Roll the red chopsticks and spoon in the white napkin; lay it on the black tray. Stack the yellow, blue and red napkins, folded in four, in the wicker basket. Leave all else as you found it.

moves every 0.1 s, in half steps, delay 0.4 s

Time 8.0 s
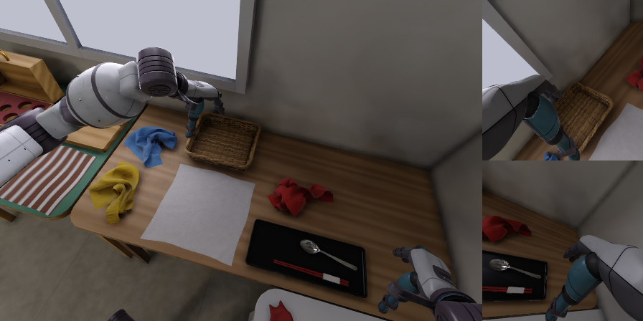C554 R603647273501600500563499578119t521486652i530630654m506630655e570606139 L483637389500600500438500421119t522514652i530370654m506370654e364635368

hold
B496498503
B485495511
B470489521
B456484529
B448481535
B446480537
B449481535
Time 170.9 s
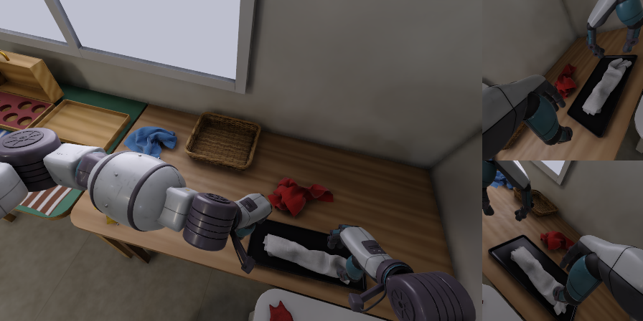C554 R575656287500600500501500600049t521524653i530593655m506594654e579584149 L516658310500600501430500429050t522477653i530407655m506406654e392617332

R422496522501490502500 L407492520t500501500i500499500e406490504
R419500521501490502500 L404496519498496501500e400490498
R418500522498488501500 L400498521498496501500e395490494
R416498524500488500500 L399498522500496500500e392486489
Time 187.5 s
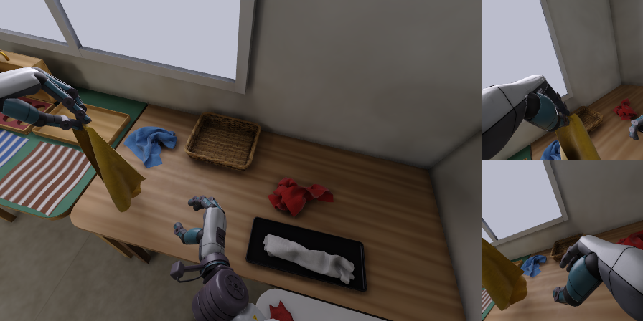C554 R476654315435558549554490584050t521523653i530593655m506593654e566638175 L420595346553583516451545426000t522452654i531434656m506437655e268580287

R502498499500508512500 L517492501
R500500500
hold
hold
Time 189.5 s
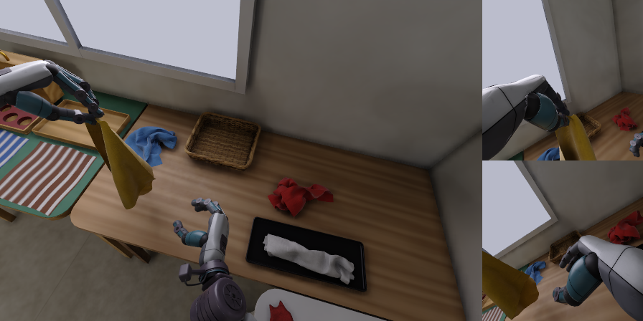C554 R477653314431546556563500577050t521523653i530593655m506593654e562645170 L428592347557581515453547425000t522452654i531434656m506437655e274584295

hold
hold
hold
hold
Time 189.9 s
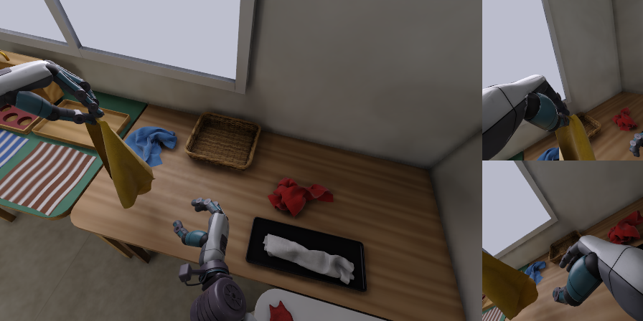C554 R477653314431546556563500577050t521523653i530593655m506593654e562645170 L428592347557581515453547425000t522452654i531434656m506437655e274584295

hold
hold
hold
hold
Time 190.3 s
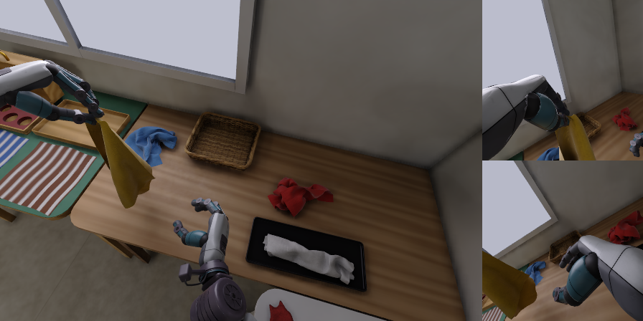C554 R477653314431546556563500577050t521523653i530593655m506593654e562645170 L428592347557581515453547425000t522452654i531434656m506437655e274584295

hold
hold
hold
hold
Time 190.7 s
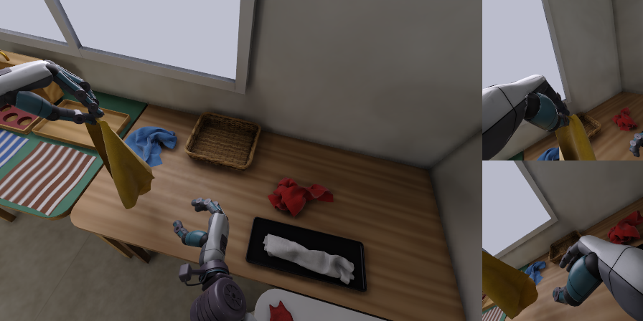C554 R477653314431546556563500577050t521523653i530593655m506593654e562645170 L428592347557581515453547425000t522452654i531434656m506437655e274584295

hold
hold
hold
R498498504501498502500t500502500i500497500m500498500 L501500502500506500500
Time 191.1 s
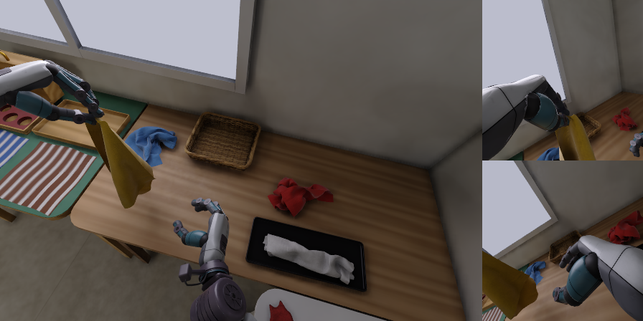C554 R477653314431546556563500577050t521523653i530593655m506593654e562645170 L428592347557581515453547425000t522452654i531434656m506437655e274584295

R494498506502496503500i500498500m500499500 L503500505500514500500
R493498507503494505500t500506500i500496500m500498500 L504502507500516500500
R493496507503494505500t500501500i500499500 L504500507499518498500
R493496507503494505500t500502500i500497500 L506500506499518498500
R493496507503494505500t500498500i500501500 L504500507500518500500e499494503
R491496508503494505500 L506500506500520500500
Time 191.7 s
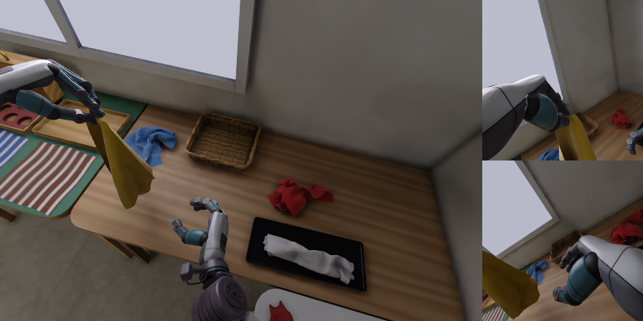C554 R477653315429544555562500579046t521525653i530591655m506592654e562645170 L428592347557581512449547428000t522452654i531434656m506437655e274584295

R492494510503492505500 L506498506500522500500
R490496511503492505500 L505502509498522501500
R490496511503494505500 L505500509500522500500
R489496509504494507500 L507500507500524500500
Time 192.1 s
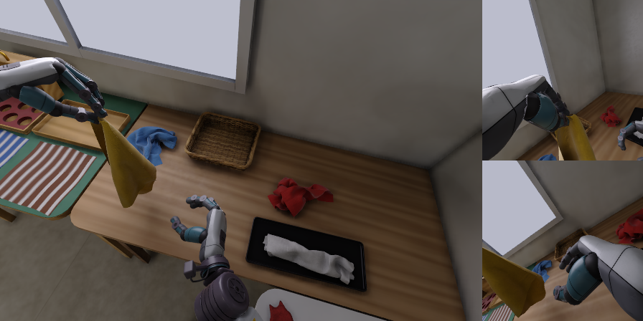C554 R475652316425540553558501581044t521526653i530589655m506591654e562645171 L429592348559581504440547435000t522452654i531434656m506437655e274584295

R489494509504492507500 L507500507500524500500
R489496509504492507500 L507500507499524498500
R490496511504492507500 L509500506499524498500
R490496511504492507500 L507500507500524500500
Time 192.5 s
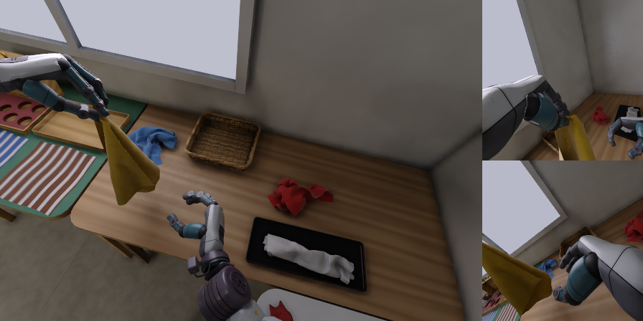C554 R472651318421536550554501584045t521525653i530591655m506591654e562645173 L430591349558581495430547445000t522452654i531434656m506437655e276584298

R490494511504492507500 L507500507500524500500
R489496509503492505500 L507498507500522500500
R491496508503494505500 L507500507500520500500
R491496508503494505500 L506500506500520500500
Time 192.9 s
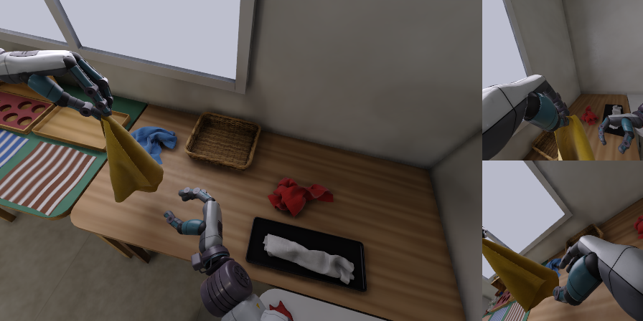C554 R470649320417530546549501587045t521525653i530591655m506591654e562645176 L432592350557581485422547458000t522452654i531434656m506437655e280587302

R491498508503494505500 L506500506500520500500
R491496508503494505500 L506500506498518501500
R493496507503494505500 L506500506498516501500
R493496507502494503500 L506498506500516500500e527506521
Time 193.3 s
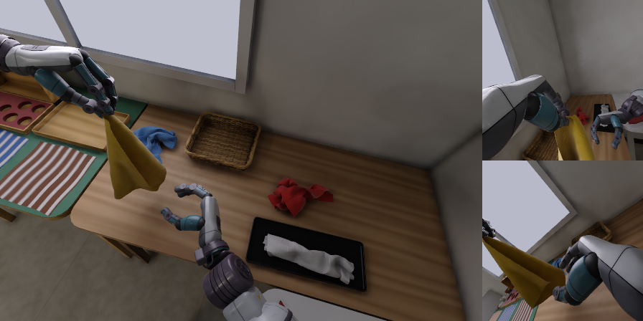C554 R467648322413526543544500590045t521525653i530591655m506591654e563644179 L433592351554581476417547471000t522452654i531434656m506437655e286591307

R493498507502494503500 L505500504500516500500e523502519
L504500502500510500500
L501500502500504500500
hold
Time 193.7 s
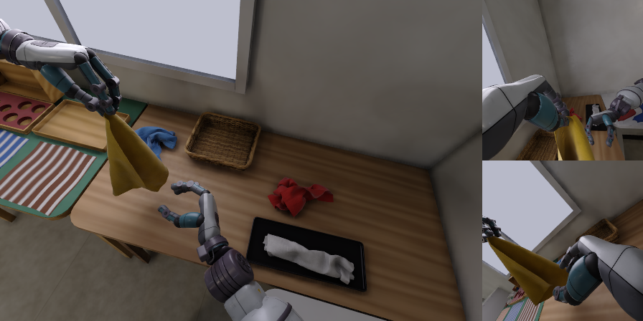C554 R466647324411522539540500592045t521525653i530591655m506591654e563643181 L434591352550581469414547482000t522452654i531434656m506437655e291594312

L499500498
hold
hold
L501502502
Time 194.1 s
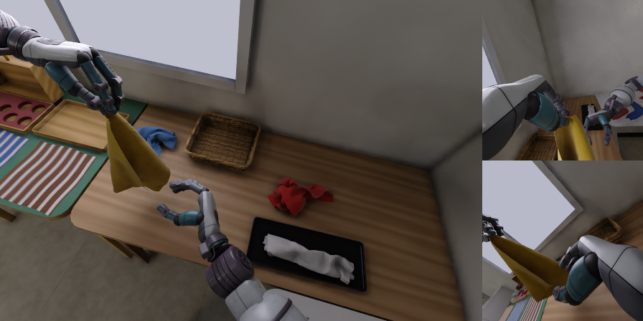C554 R465647324410520537538500592045t521525653i530591655m506591654e564641183 L435591353548581466413547487000t522452654i531434656m506437655e295594315

L501502502
hold
hold
hold
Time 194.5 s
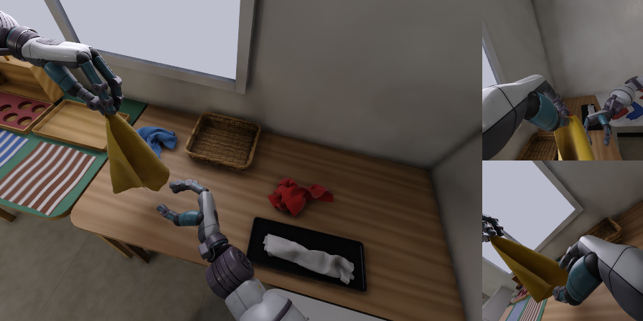C554 R465647324410520538538500592045t521525653i530591655m506591654e564641183 L435592353548581466413547487000t522452654i531434656m506437655e295594315

hold
hold
hold
hold
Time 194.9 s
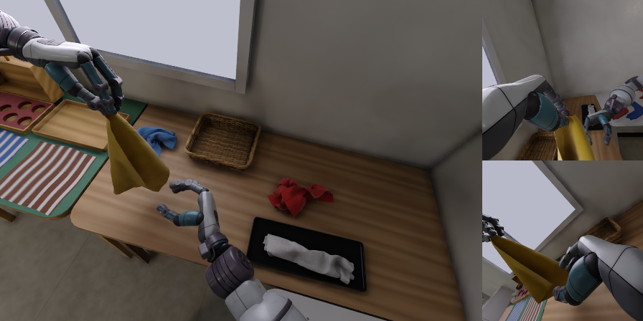C554 R465647324410520538538500592045t521525653i530591655m506591654e564641183 L435592353548581466413547487000t522452654i531434656m506437655e295594315

hold
hold
hold
hold
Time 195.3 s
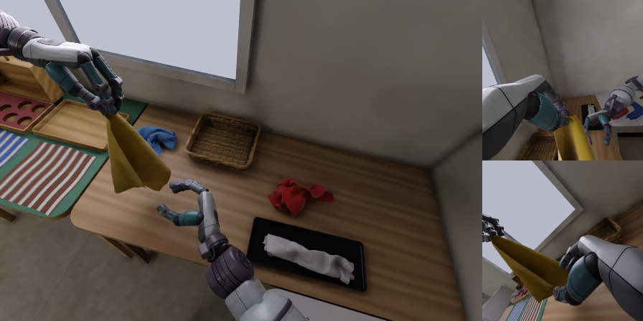C554 R465647324410520538538500592045t521525653i530591655m506591654e564641183 L435592353548581466413547487000t522452654i531434656m506437655e295594315

hold
hold
hold
hold
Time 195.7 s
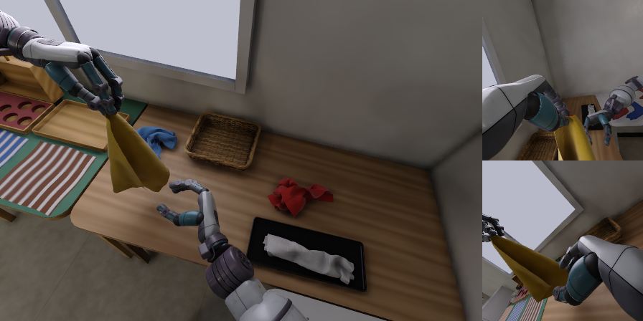C554 R465647324410520538538500592045t521525653i530591655m506591654e564641183 L435592353548581466413547487000t522452654i531434656m506437655e295594315

hold
hold
hold
hold
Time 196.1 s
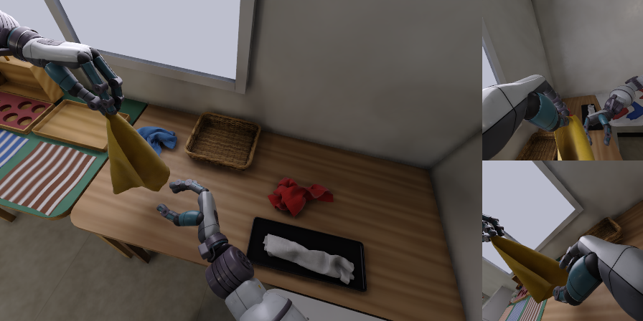C554 R465647324410520538538500592045t521525653i530591655m506591654e564641183 L435592353548581466413547487000t522452654i531434656m506437655e295594315

hold
hold
hold
hold
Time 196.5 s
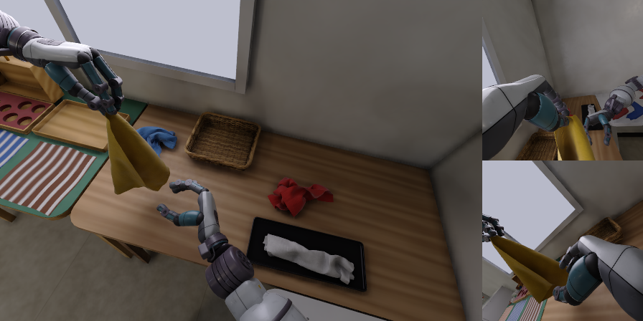C554 R465647324410520538538500592045t521525653i530591655m506591654e564641183 L435592353548581466413547487000t522452654i531434656m506437655e295594315

hold
hold
hold
hold
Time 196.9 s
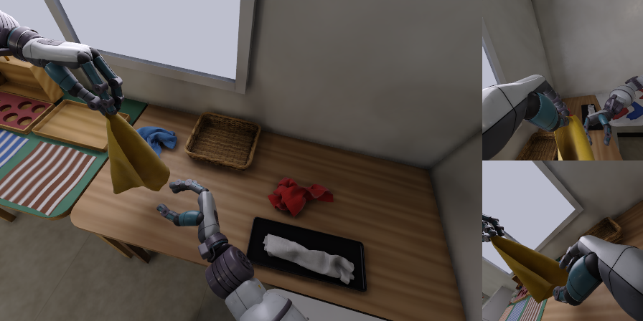C554 R465647324410520538538500592045t521525653i530591655m506591654e564641183 L435592353548581466413547487000t522452654i531434656m506437655e295594315

hold
hold
hold
hold
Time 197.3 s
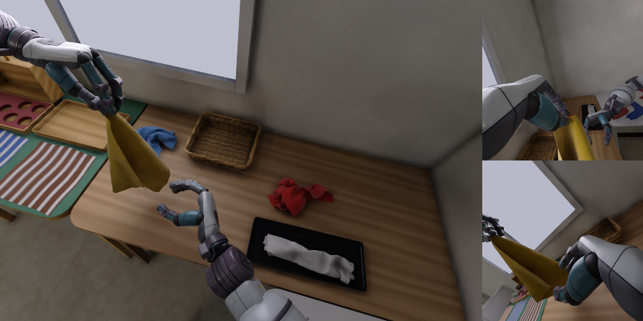C554 R465647324410520538538500592045t521525653i530591655m506591654e564641183 L435592353548581466413547487000t522452654i531434656m506437655e295594315

hold
hold
hold
hold
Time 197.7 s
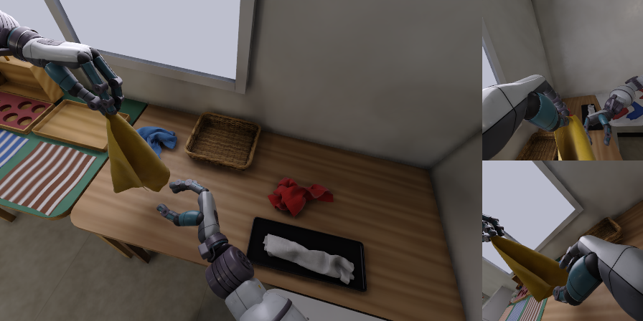C554 R465647324410520538538500592045t521525653i530591655m506591654e564641183 L435592353548581466413547487000t522452654i531434656m506437655e295594315

hold
hold
R486496508
R470494516e485518526
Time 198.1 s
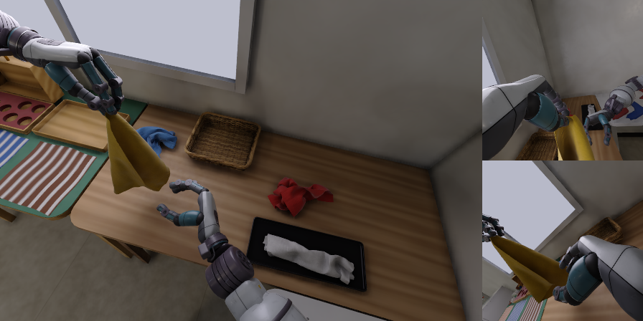C554 R465647324410520538538500592045t521525653i530591655m506591654e564641183 L435592353548581466413547487000t522452654i531434656m506437655e295594315

R459494521e479526534
R457496522e474532535
R454498521498502501500e470536535
R450500521e465536535
R452504520
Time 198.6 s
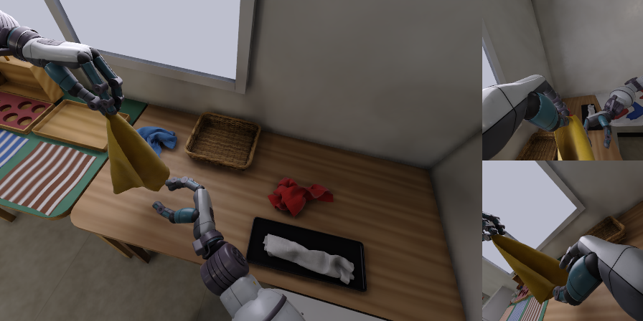C554 R461646326409520537538500592045t521525653i530591655m506591654e562643186 L435592353548581466413547487000t522452654i531434656m506437655e295594315

R454508521
R459512518
R463510513
R478506506
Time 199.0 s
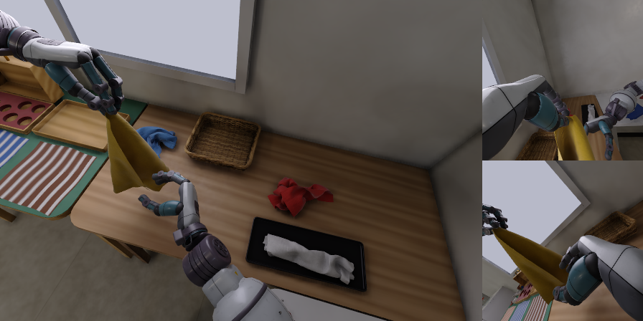C554 R451646331410520538539501592045t521525653i530591655m506591654e556650194 L435592353548581466413547487000t522452654i531434656m506437655e295594315

hold
hold
hold
hold
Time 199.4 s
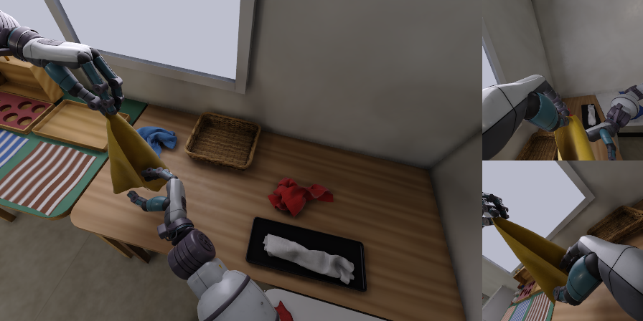C554 R443648334410520538539500592045t521525653i530591655m506591654e549656199 L435592353548581466413547487000t522452654i531434656m506437655e295594315

hold
hold
Rt500502500i500497500m500498500
Rt500504500i500495500m500495500
Ri500495500
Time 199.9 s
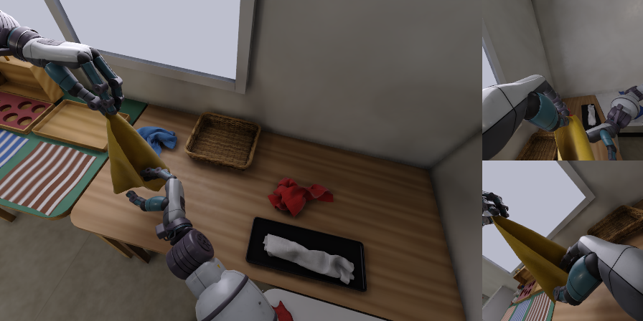C554 R442648334410520538539500592045t521525653i530591655m506591654e548657200 L435592353548581466413547487000t522452654i531434656m506437655e295594315

Rt500504500i500495500m500495500
Ri500495500m500495500
Rt500503500i500495500m500495500
Rt500503500i500495500m500495500
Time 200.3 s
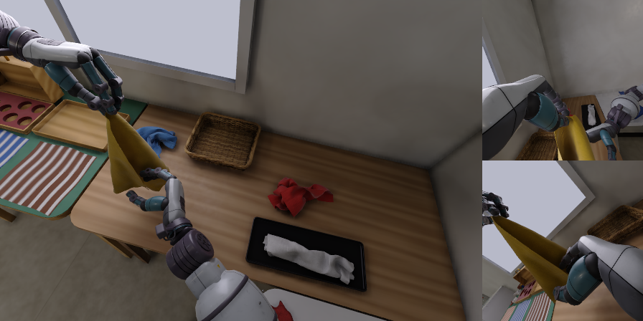C554 R442648334410520538539500592041t521527653i530588655m506589654e548657200 L435592353548581466413547487000t522452654i531434656m506437655e295594315

Rt500503500i500495500m500495500
Rt500503500i500495500m500495500
Rt500504500i500494500m500495500
Rt500504500i500494500m500495500
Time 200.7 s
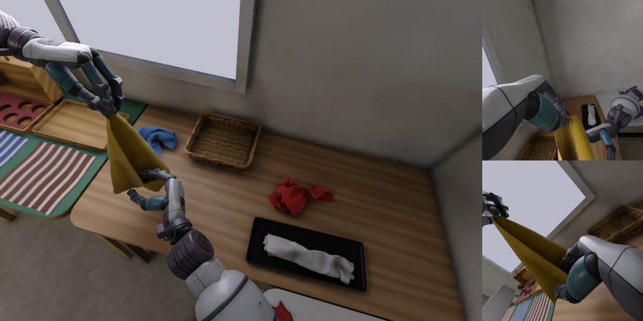C554 R442648334410520538539500592031t522530653i530582655m506582654e548657200 L435592353548581466413547487000t522452654i531434656m506437655e295594315

Rt500504500i500494500m500495500
Rt500504500i500494500m500495500
Rt500504500i500494500m500495500
Rt500504500i500494499m500495500
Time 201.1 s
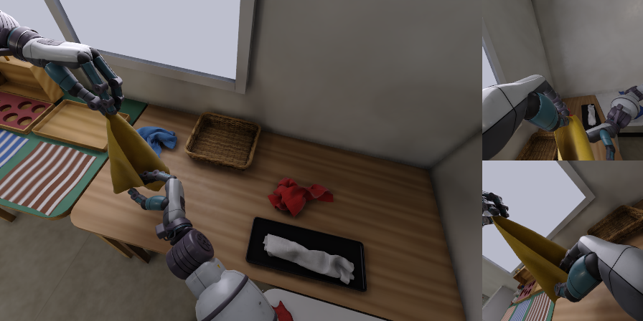C554 R442648334410520538539500592022t522534653i530576655m506576654e548657200 L435592353548581466413547487000t522452654i531434656m506437655e295594315

Rt499504500m500495500
Rt499504500i500496500m500495500
Rt500504500i500496500m500495500
Rt500505500m500495500
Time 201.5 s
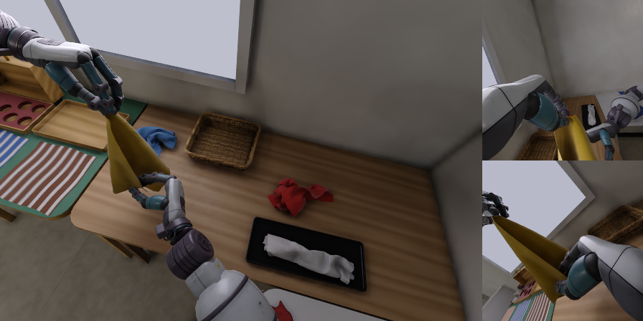C554 R442648334410520538539500592010t522539653i530568655m506570654e548657200 L435592353548581466413547487000t522452654i531434656m506437655e295594315

Rt500505500i500497499
Rt500505500
Rt500506500
Rt500507500
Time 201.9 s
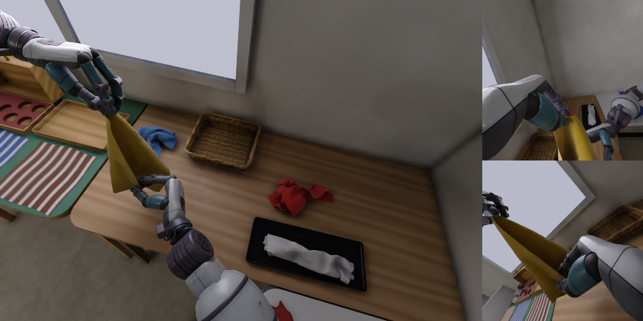C554 R442648334410520538539500592000t521543653i530564655m506564655e548657200 L435592353548581466413547487000t522452654i531434656m506437655e295594315

Rt501504499
Rt501510497i499492498m500497499
Rt502515495i499488496m500495497
Rt502518494i499487495m500494497
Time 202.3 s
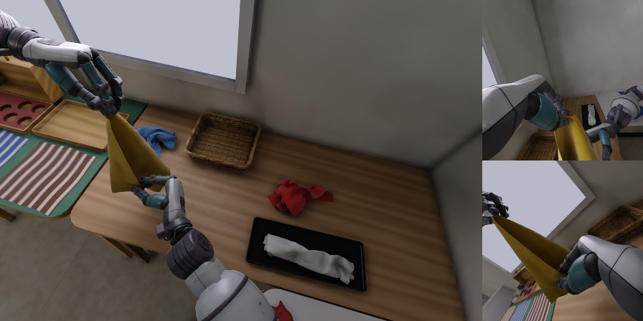C554 R442648334410520538539500592000t521546654i530564655m506561655e548657200 L435592353548581466413547487000t522452654i531434656m506437655e295594315

hold
hold
hold
hold
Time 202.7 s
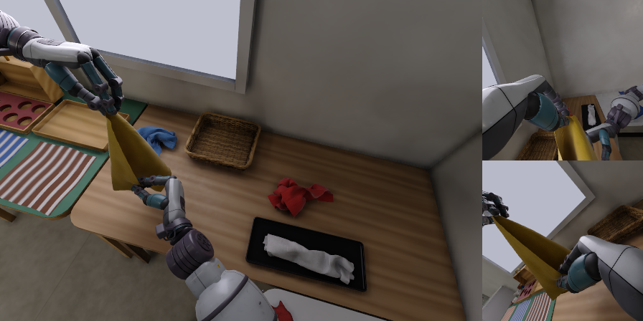C554 R442648334410520538539500592000t520547654i530563655m506561655e548657200 L435592353548581466413547487000t522452654i531434656m506437655e295594315

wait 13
R514494496501500494500 L500502496501496502500
R527488490502498487500 L499502494501492502500
R534482486502498485500 L498500489503490501500
R534482484502498485500 L500500488503490501500
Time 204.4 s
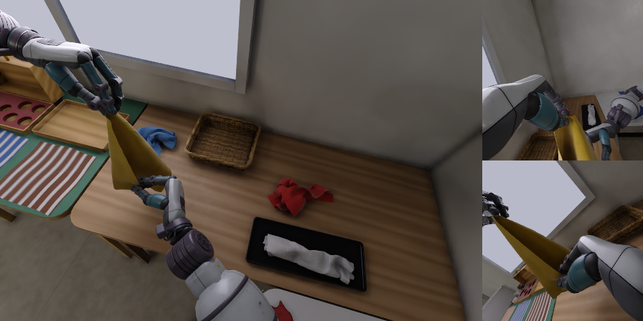C554 R442648334410520538539500592000t520547654i530562655m505560654e548657200 L435592353548581466413547487000t522452654i531434656m506437655e295594315

R536482485502498485500e542442493 L500504488503490501500
R537482487501498483500 L498504489503490501500
R537482487500498481500 L498504489502490503500
R538480486502498480500 L502504487502490503500
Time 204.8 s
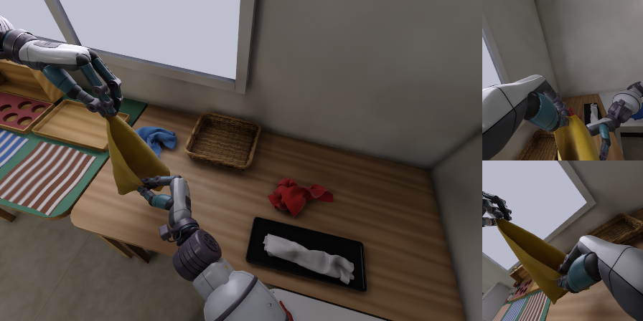C554 R448646332411527538538496592000t520547654i530562655m505560654e554651199 L435592351549582470413546483000t522452654i531434656m506437655e292593313

R540476485502498480500 L502504487504488502500
R539474483502498480500 L501506486504486502500
R542474484501498478500 L501506483504486502500
R542472484503498477500e536422485 L504508483504486502500
